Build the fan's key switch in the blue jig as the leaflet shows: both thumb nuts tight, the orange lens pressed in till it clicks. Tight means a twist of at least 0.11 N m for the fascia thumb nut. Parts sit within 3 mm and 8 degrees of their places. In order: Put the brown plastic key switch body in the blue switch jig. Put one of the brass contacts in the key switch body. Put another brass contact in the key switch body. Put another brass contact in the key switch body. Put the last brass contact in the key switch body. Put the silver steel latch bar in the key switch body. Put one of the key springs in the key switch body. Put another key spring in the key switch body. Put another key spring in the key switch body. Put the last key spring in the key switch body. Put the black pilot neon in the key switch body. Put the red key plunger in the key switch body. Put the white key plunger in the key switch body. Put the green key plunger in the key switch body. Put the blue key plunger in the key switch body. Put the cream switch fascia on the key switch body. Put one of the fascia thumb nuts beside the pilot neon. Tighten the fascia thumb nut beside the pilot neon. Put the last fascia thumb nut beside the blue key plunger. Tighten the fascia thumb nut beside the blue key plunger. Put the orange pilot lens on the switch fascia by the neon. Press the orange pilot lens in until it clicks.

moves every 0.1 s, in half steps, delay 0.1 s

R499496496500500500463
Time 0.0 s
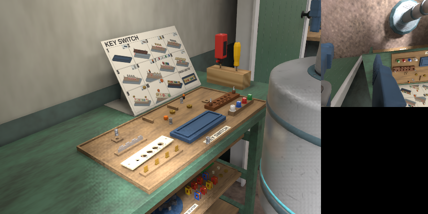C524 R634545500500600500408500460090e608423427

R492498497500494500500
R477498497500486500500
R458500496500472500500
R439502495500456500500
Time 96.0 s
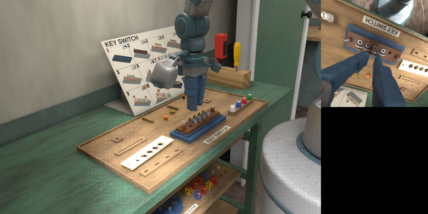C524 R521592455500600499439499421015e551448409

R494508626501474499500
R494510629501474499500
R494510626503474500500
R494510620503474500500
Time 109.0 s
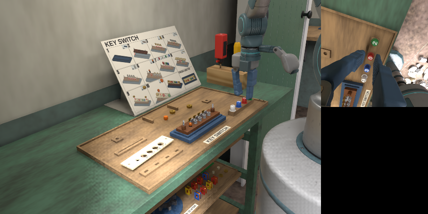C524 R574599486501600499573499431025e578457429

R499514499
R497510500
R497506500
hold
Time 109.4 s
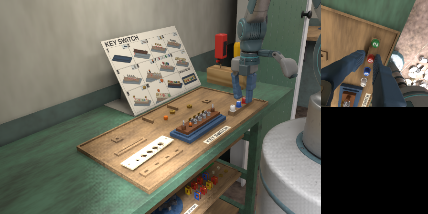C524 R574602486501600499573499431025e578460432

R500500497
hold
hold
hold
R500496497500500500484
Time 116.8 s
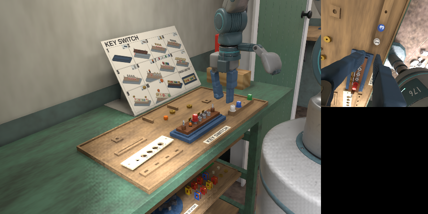C524 R553592465501600498573498431024e567448416

R527518519
R514514509
R504508501
hold
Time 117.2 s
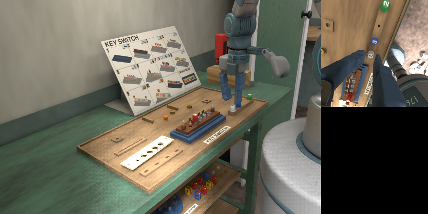C524 R560596470501600499573499431024e570451421

hold
hold
hold
hold
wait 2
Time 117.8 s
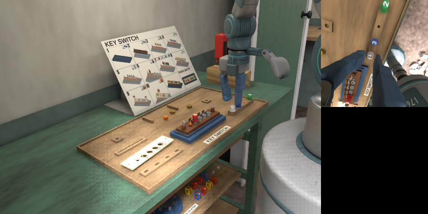C524 R560597470501600500573499431024e570451421

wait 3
R497506497
R497514497500500503500
R497518497
R499518499
R499516499
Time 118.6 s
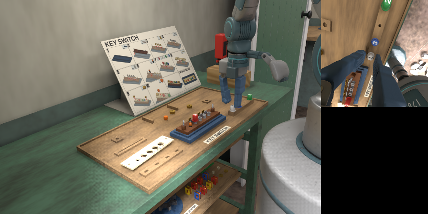C524 R560599470500600499573500431024e570453423

R497510500
R499506499
R499504499
hold
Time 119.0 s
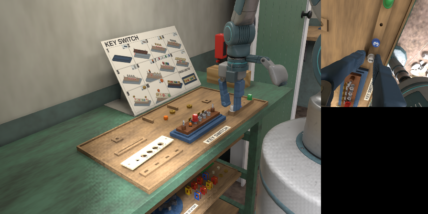C524 R559602470500600499573500431024e569455425

hold
hold
R501496499500500500485
hold
hold
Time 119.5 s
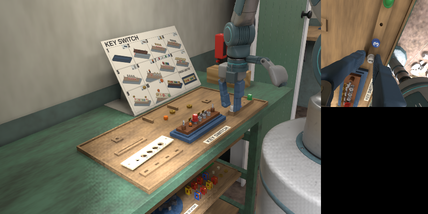C524 R560603471500600499573500431021e569455425

hold
hold
R500500497500500500494
R500492497
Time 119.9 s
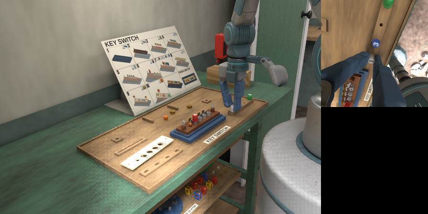C524 R560603471500600499573500431014e569455425

R500482497
R497468497
R496458496
R480454486
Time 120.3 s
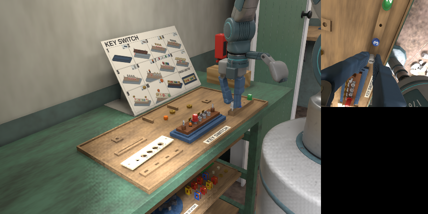C524 R559598470500600499573500431014e570453423

R454460464499500499500
R427466448497500497500
R412470438497500497500
R411472436
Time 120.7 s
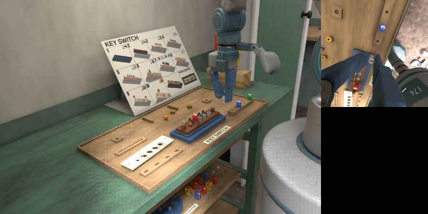C524 R548590463502600499573498431014e566447414

R420478438497500500500
R434484449497500500500
R447492459497500500500
R461498471497500500500
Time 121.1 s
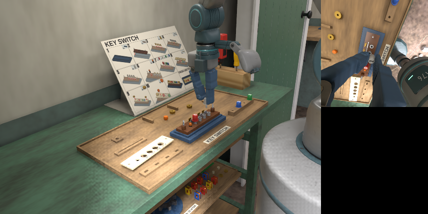C524 R532586451504600498572496431014e558444405

R478504483
R490506493
hold
hold
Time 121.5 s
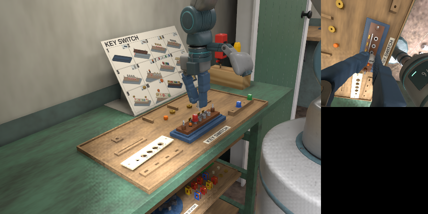C524 R527588448504600497572495431014e555445404

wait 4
R503498497
hold
hold
hold
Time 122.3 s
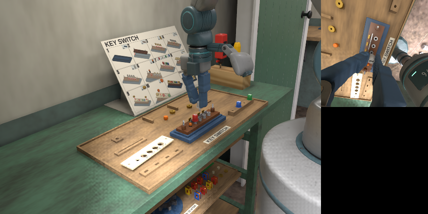C524 R528588448503600497572495431014e555445404

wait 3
R501508499
R503520500
R503524500
R501520499
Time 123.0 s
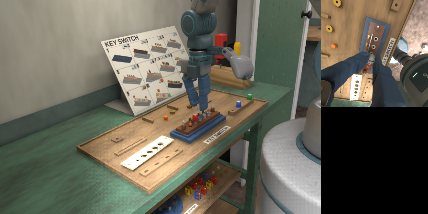C524 R528591448504600497572495431014e554446406

R500514497
R501508499
R501508499
R501510499
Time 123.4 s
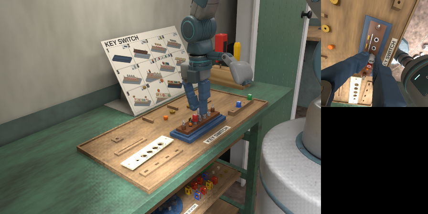C524 R528594448504600497572495431014e552448408

R501512499
R501510499
R501506499
hold
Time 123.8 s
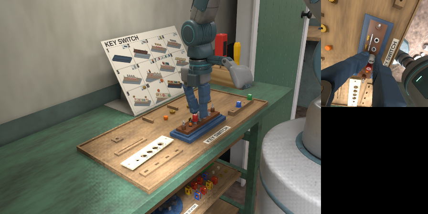C524 R528597448504600497572495431014e551449410

hold
R501498499500498500510
hold
hold
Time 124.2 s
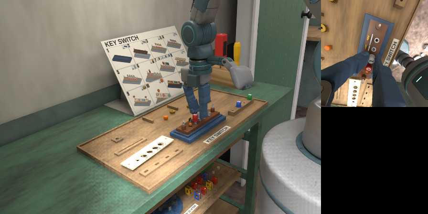C524 R528597448504600497573495432021e551449410

hold
R501496499
R503486497
R506474497
R511458503
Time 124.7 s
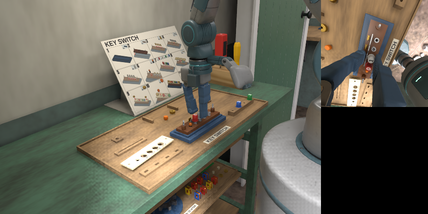C524 R528596448504600497573495432024e551449410

R522450515
R547462540
R575484564501500501500
R592502578
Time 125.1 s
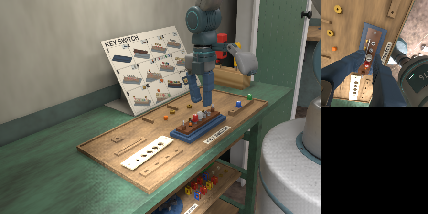C524 R533587452503600497573496432024e558445406

R599510582501502501500
R600512584
R600512584503500500500
R596512579
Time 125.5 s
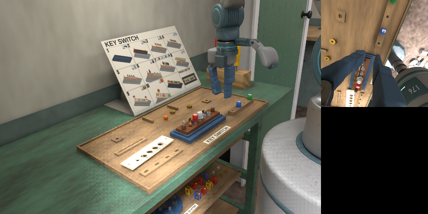C524 R553589469501600497573497431024e568448416

R591512574503500500500
R579512565504500499500
R568514556504500499500
R552516545
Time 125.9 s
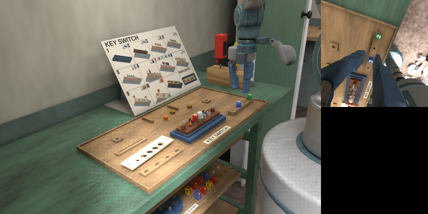C524 R572592485500600498573498432024e578454426

R538516533503500500500
R524514519
R511512509
R503508500
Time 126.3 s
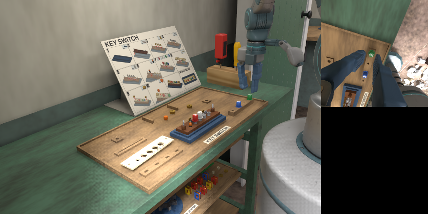C524 R581595493500600499573499432024e582459431

hold
hold
hold
hold
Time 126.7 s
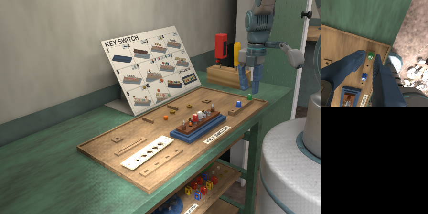C524 R582597493500600499573499432024e583460432

hold
R497496497
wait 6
R497506497
R499514496501500499500
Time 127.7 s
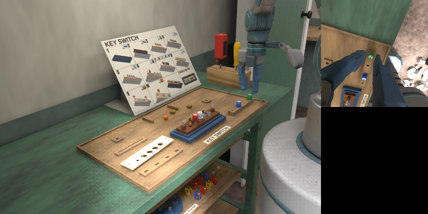C524 R582597493500600499573499432024e582459432

R500518497
R500518497
R499514499
R497510500
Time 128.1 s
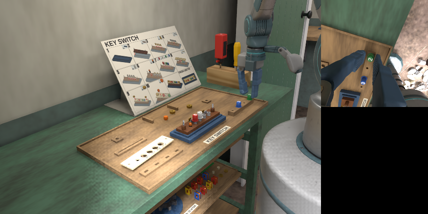C524 R582601493501600500573499432024e582461434

R497506500
R499504499
hold
hold
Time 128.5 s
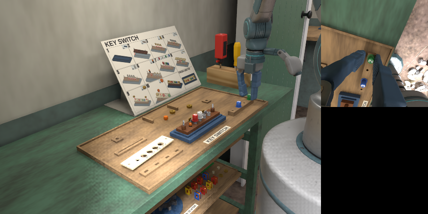C524 R581603494501600500573499432024e582463435

hold
R499498496500502500485
hold
R499496499500500500500
hold
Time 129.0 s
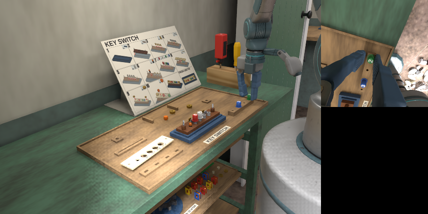C524 R581603493501600500572499431020e582463435

hold
R500498497
R500492497500500500493
R500480497
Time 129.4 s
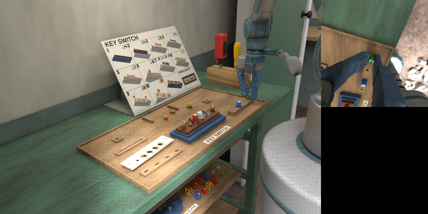C524 R581603494501600500573499431015e582463435

R499468496
R496458496
R482458484
R458464465
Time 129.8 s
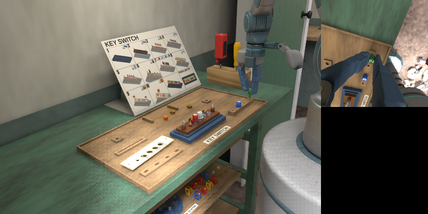C524 R581596493501600500572499431014e582460432

R433470442499500499500
R415474426
R405478419497500497500
R401480418
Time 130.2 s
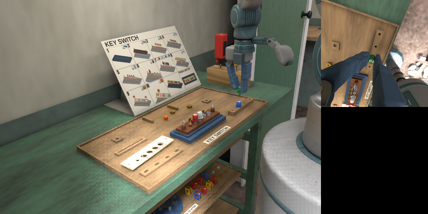C524 R566590481502600500572498431014e575452423

R404480418
R407480421496498501500
R415482426
R425488436497500500500
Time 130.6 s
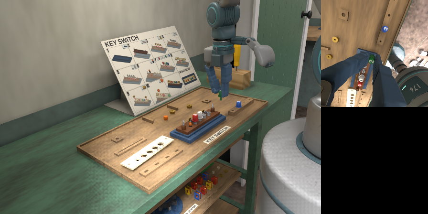C524 R546587464504600498573496431014e565446413

R440494447
R453500460497500500500
R467506471
R482510484
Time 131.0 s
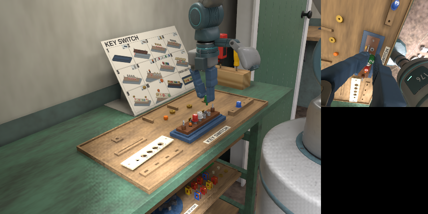C524 R533586454505600497572495431014e558445406

R494508491
hold
hold
R501498499
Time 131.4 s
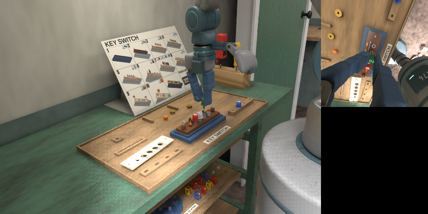C524 R532588452504600497573495431014e556445407

hold
hold
hold
R503498500
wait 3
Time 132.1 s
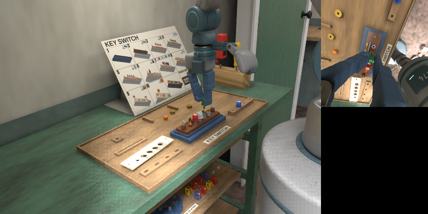C524 R532588453504600497573495431014e557445407

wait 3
R500508497
R500516497
R501522499
R503520497
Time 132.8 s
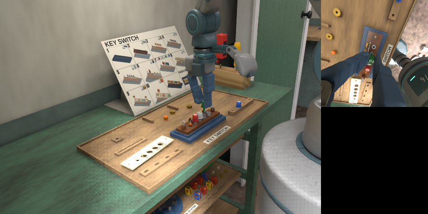C524 R532590453504600497573495431014e556446408

R503514497
R501508499
R501508499
R501510499
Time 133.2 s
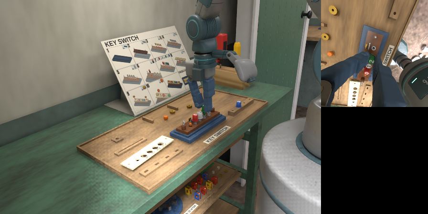C524 R532594452504600497573495431014e554448411

R501512499
R500512497
hold
R501500499
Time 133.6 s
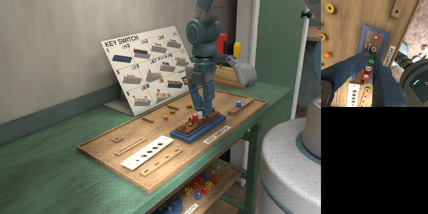C524 R532597452504600497573495431014e553450412

hold
hold
R501498499499500501510
hold
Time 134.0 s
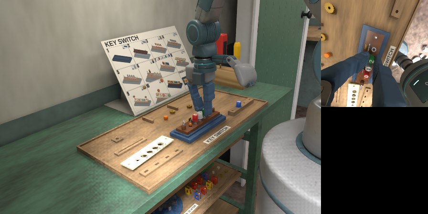C524 R532597452504600497573495431014e553450413

hold
hold
R500496497
R501486496
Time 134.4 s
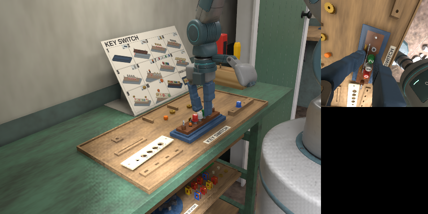C524 R532597452503600496573495431024e553450413

R506474497
R513458504
R525452517501500501500
R553468538
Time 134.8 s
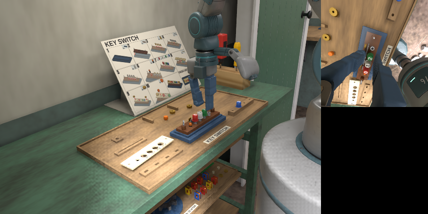C524 R534591453503600496573495431024e556447410

R580492557501500501500
R594510568503500503500
R595516570504500501500
R587518561
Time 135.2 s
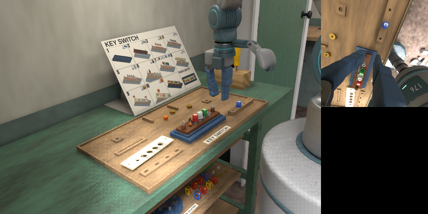C524 R550590466501600498573498432024e565447413

R573518549503500500500
R556520538
R543520530503500500500
R527518519
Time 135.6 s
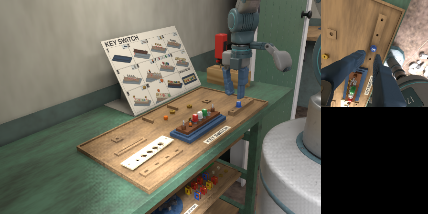C524 R565594476500600498573499432024e573451421

R513512507
R503506500
hold
hold
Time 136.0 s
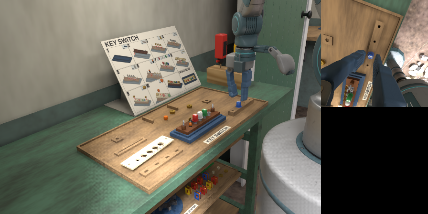C524 R567597478500600499573499432024e575454425

hold
hold
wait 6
R497506497503502500500
R497514497
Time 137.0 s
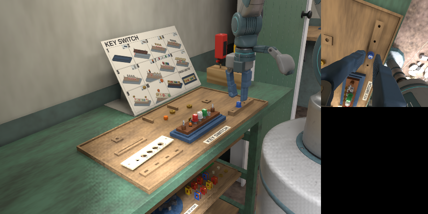C524 R567597478500600499573499431024e575454425

R499518499
R501518499
R500514500
R497510500
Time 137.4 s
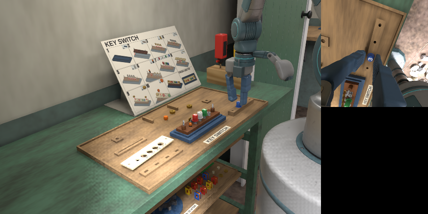C524 R567601478500600500572500431024e574456427

R497506500
R499504499
R500500497
hold
